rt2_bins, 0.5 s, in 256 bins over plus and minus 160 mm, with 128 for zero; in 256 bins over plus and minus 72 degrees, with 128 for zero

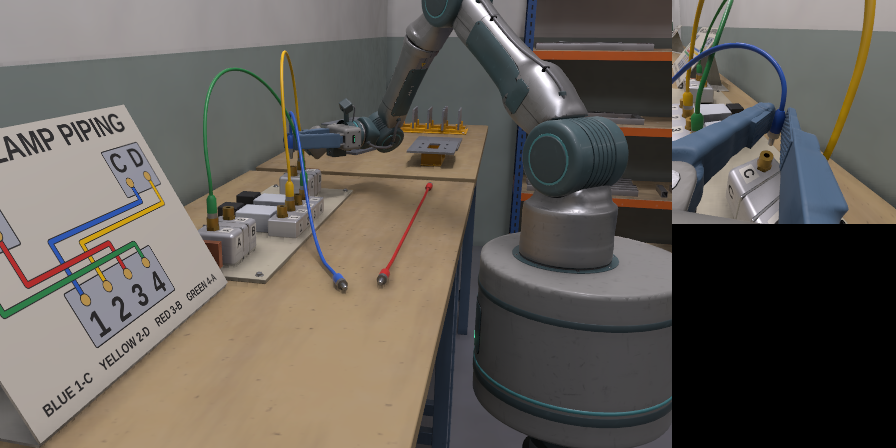R 616 -165 138, 61 79 0, 79 -61 -1, 13. Base. Camera 21 1154 374, 33 -90 -28, -94 -35 0

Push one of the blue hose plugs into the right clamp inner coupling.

0 128 128 128 128 128 128 255 128 128 128
